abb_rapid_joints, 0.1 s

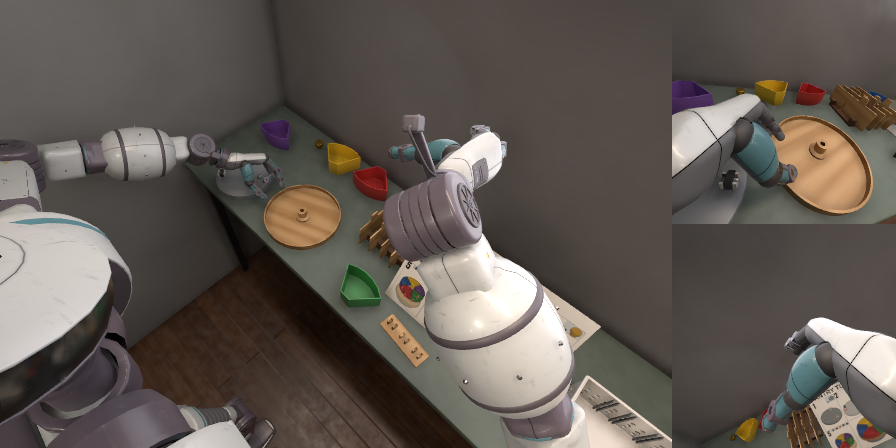R joints 73 38 -35 133 43 -93 113, 610 -46 586, 41 74 -54, 88 -48 1, 119, tips 21 -14 152, 30 130 154, 6 130 154. L joints 5 75 -21 95 128 -28 -12, 564 468 71, 4 -68 -73, -100 -5 0, 32, tips 21 -22 153, 21 -94 155, 9 -54 93. Torso joints 560. Base. Camera 173 -271 1024, 39 42 -82, 73 -68 -1
T_ROB_R: MoveAbsJ [72.7,37.7,-34.6,133.1,42.9,-93.0,112.9], vmax, fine, tool0;
T_ROB_R: g_MoveTo 119.0;
T_ROB_R: Set_thumb [21.3,-13.6,151.9];
T_ROB_R: Set_index [29.9,129.7,153.6];
T_ROB_R: Set_middle [5.8,130.3,154.5];
T_ROB_L: MoveAbsJ [5.4,75.4,-21.3,94.9,127.7,-27.9,-12.4], vmax, fine, tool0;
T_ROB_L: g_MoveTo 31.9;
T_ROB_L: Set_thumb [21.1,-21.7,153.1];
T_ROB_L: Set_index [21.4,-93.7,154.8];
T_ROB_L: Set_middle [8.7,-54.2,92.8];
Set_torso [560.5];
Set_base [0.0,0.0,0.0];

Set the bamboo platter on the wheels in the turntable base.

T_ROB_R: MoveAbsJ [72.6,37.7,-34.6,133.1,42.9,-92.9,112.9], vmax, fine, tool0;
T_ROB_R: Set_thumb [21.2,-13.5,151.9];
T_ROB_R: Set_index [30.0,129.5,153.6];
T_ROB_R: Set_middle [5.7,130.2,154.5];
T_ROB_L: MoveAbsJ [7.0,73.6,-25.1,98.8,128.1,-19.2,-6.2], vmax, fine, tool0;
T_ROB_L: g_MoveTo 32.3;
T_ROB_L: Set_thumb [21.3,-21.3,153.1];
T_ROB_L: Set_index [21.1,-93.9,154.8];
T_ROB_L: Set_middle [8.9,-54.5,92.3];
Set_base [-0.2,0.1,0.0];
